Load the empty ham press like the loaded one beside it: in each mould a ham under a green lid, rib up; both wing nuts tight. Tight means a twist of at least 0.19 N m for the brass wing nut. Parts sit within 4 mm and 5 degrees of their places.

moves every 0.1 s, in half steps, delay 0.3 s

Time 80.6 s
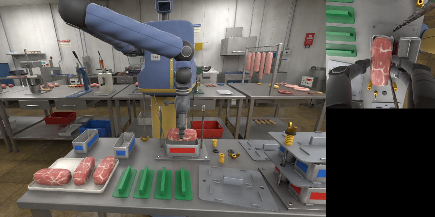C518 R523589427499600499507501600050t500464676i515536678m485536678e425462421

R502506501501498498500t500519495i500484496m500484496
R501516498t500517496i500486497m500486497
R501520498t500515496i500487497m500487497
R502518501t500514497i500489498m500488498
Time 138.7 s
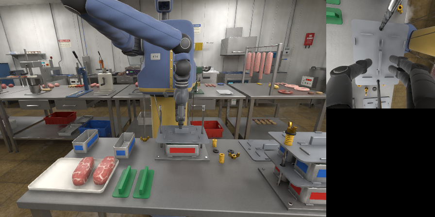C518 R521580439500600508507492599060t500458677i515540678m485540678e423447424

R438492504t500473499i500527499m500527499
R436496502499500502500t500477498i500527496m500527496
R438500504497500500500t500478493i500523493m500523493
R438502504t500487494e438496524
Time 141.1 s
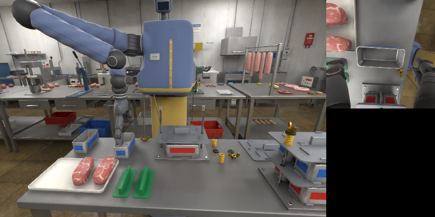C518 R450596440500600500506500600152t500398671i515600672m485600672e359456453

hold
R504522501
R504544501498500499500
R504552501
R502540501e491548498
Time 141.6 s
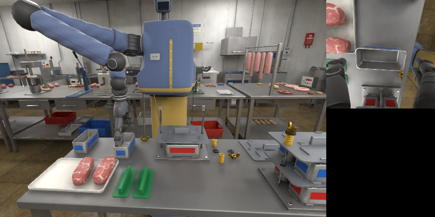C518 R450597440500600499506501600152t500398671i515600672m485600672e359458452

R503522502e492536501
R503506502
hold
hold
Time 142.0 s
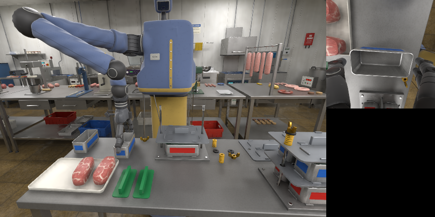C518 R450608439500600499506501600152t500398671i515600672m485600672e358467450

Rt500510506i500493505m500493505
Rt500514506i500489506m500489506
Rt500513504i500488505m500488505
Rt500508502i500488503m500488503
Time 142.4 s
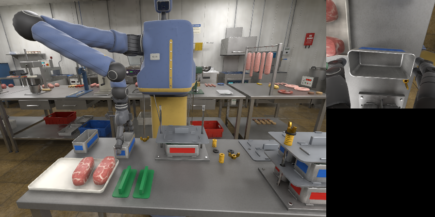C518 R450608439500600498506502600152t500398671i515600672m485600672e358467450

Rt500496499i500499501m500499501
Rt500506503i500495502m500496502
Rt500517506i500489504m500490504
Rt500521507i500486505m500486505
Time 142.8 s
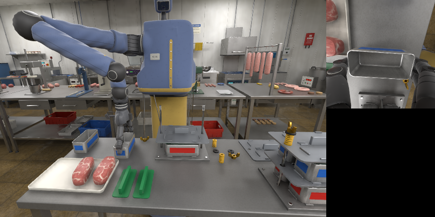C518 R450608439500600499506501600152t500408675i515590677m485589677e358468450

Rt500524507i500479506m500478506
Rt500526508
hold
Rm500481505
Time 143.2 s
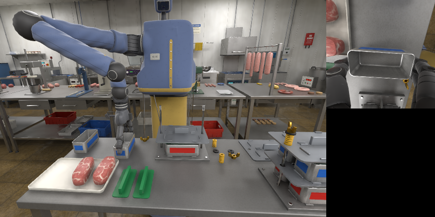C518 R450608439500600498506502600152t500409676i515590677m485590677e358467450

hold
R502484501502498501500
R504458501502496501500
R508428499500490500500
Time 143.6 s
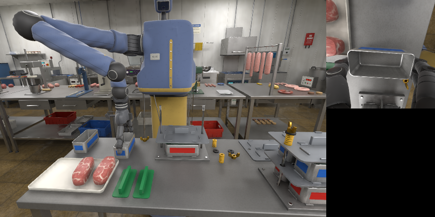C518 R450608439500600498506502600152t500409676i515589677m485589677e358467450

R512400494501478498500e492432524
R520394490501468498500e499424522
R529400481501464498500e507430515
R542418474501462498500e522446501
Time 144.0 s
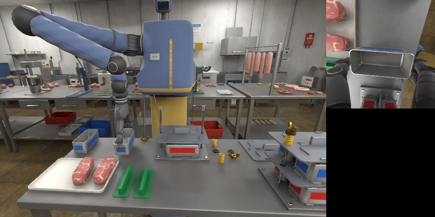C518 R451598439500600498500502600152t500410677i515589678m485589677e358462452

R552436464501462498500e534458488
R561460458501462498500e543474475
R565478456501462498500e549486467
R566490457500464497500e553498465
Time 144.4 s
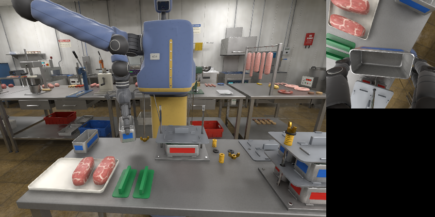C518 R458579435502600499473502596152t500410677i515589678m485589677e360447454

R566494457500464497500e553500465
R566496462500462497500e555500466
R566496462500462497500e557500467
R566496462501462498500e559502467
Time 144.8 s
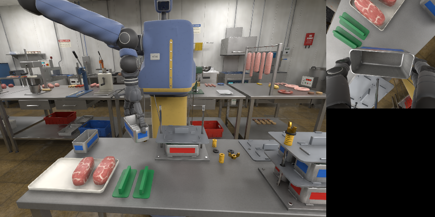C518 R471576425503600500448501585152t500410677i515589678m485589677e372443446

R567496463501464498500e561502468
R571496465500464497500e564500470
R574496467500464497500e566500472
R575496479501462498500e570500472
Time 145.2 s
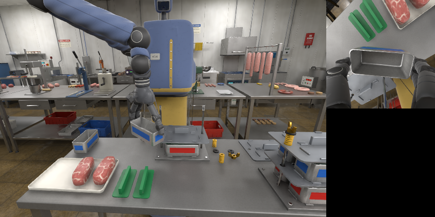C518 R486576415503600503424501565152t500410677i515589678m485589677e389442437

R581496495501462498500e572500473
R583494516500464497500e571496478
R580492539500464497500
R574492557501464498500
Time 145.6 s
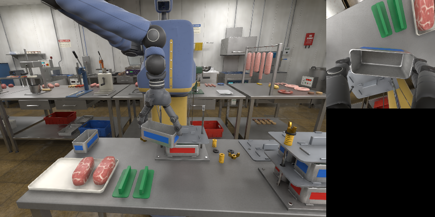C518 R500576410503600505410501544152t500410677i515589678m485589677e401441432

R569498568500466500500
R558508560500472500500
R541518543501482498500
R522518524503492500500
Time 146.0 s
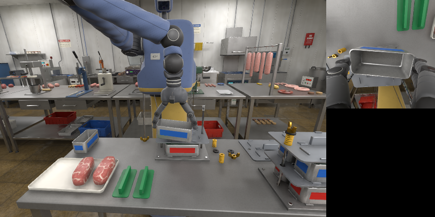C518 R518576421502600506401502515152t500410677i515589678m485589677e420440427

R507508510
R500498503500500500500
hold
hold
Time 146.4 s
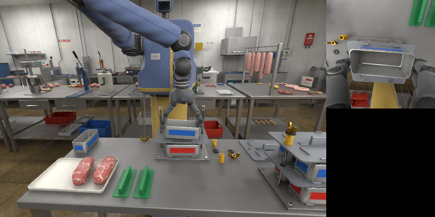C518 R523580427502600507400502507152t500410677i515589678m485589677e426442425

R503494502500500497500
R505494504498500493500
R505496504498500493500
R503500502
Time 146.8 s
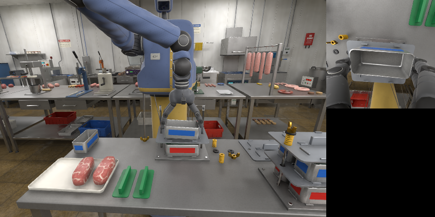C518 R523580427502600507400502507152t500410677i515589678m485589677e426442425

R504504501
R503504500
R502500501497500500500
R502500504492500501500
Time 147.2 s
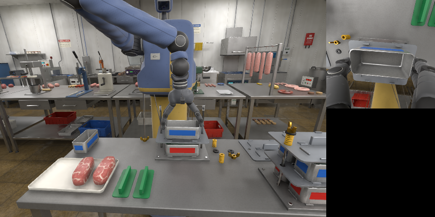C518 R524580427506600506400506507152t500410677i515589678m485589677e423444425

R502500507490500500500
R504500508492500501500e507494500
R502502507494500501500e507496500
R502506504
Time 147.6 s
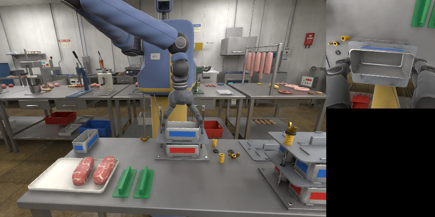C518 R524581427506600501400506506152t500410677i515589678m485589677e424444425

R502508501t500527507i500482505
R502496501500500500500
R502494501500500503500
hold
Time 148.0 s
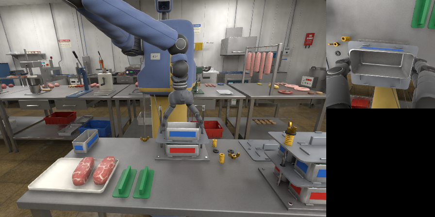C518 R524582428507600499400507506152t500410677i515589678m485589677e424443425

hold
hold
hold
Rt500524507i500483505m500483505
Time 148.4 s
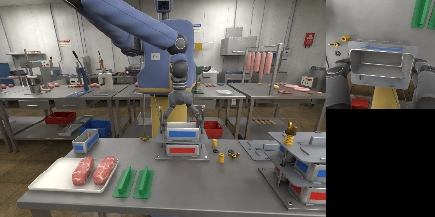C518 R524582428506600499400506506152t500410677i515589677m485589677e424443425

Rt500510504i500493503m500492503
R503494502t500499500i500501500m500501500
R503490502t500499500i500502500m500502500
R503478502t500498499i500503500m500503500
R502466501t500497498i500503499m500503499
R502462501t500491494i500508495m500509495
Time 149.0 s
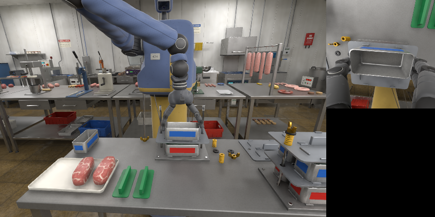C518 R524582428506600499400506506152t500408677i515590677m485590677e424443425

R503468502i500508495
R503480502
hold
Rt500499500
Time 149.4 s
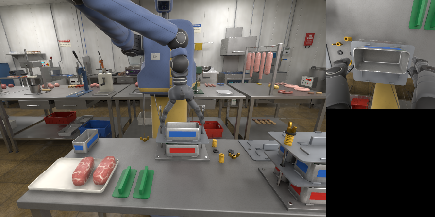C518 R524575428506600499400506506152t500402673i515596675m485596675e423438427

hold
R500494500
R488480496500502500500
R470464490500504500500
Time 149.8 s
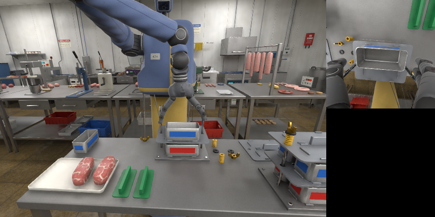C518 R524574428506600499400506506152t500398671i515600672m485600672e423437427

R441466479499512502500e438476524
R417476468499520502500e420484528
R403488463502526501500e407498528
R399496462502530501500e406506530
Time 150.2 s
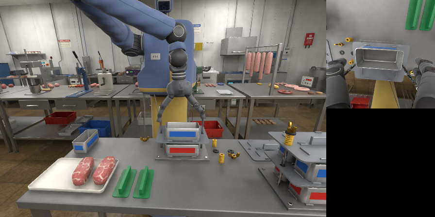C518 R519569426506600499401506508152t500398671i515600672m485600672e415433431

R396504466500532503500e410512531
R397506474500534503500e411514533
R395510487500536503500e408518537
R396516500500538503500e409520539
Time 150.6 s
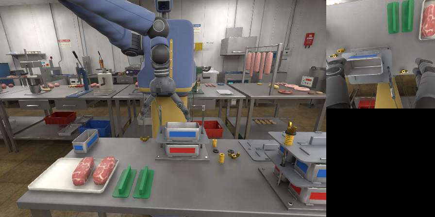C518 R501567419505600498403506525152t500398671i515600672m485600672e400433436

R399520515500538503500e412522542
R403524530500538503500e415524544
R411528543500538503500e420526545
R418530551500538503500e424526546
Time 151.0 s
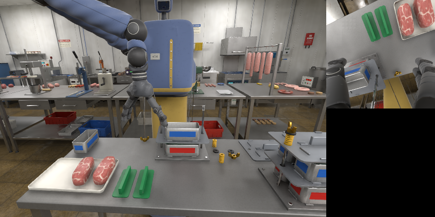C518 R475570415504600498415504553152t500398671i515600672m485601672e376437446

R422528555500538503500
R421526556500538503500
R418526554500538503500
R415524551502538501500e426526567
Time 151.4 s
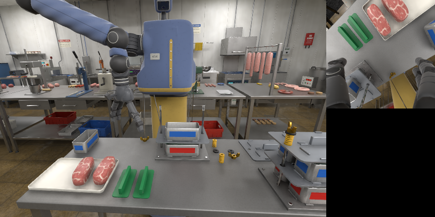C518 R458576423503600497431504572152t500398671i515600672m485601672e364441453

R409524549503538502500
R407522548502538501500
R404522546502538501500e422534592
R402520545502536501500e424530600
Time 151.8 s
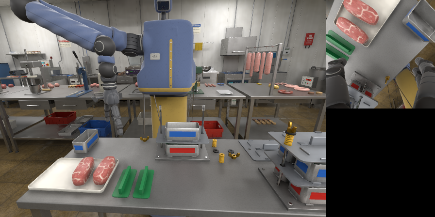C518 R440582434501600497454503589152t500398671i515600672m485601672e348447466

R403518540502534501500e427534605
R403522540502532501500e432538609
R404526539500528503500e444540603
R412528535500524503500
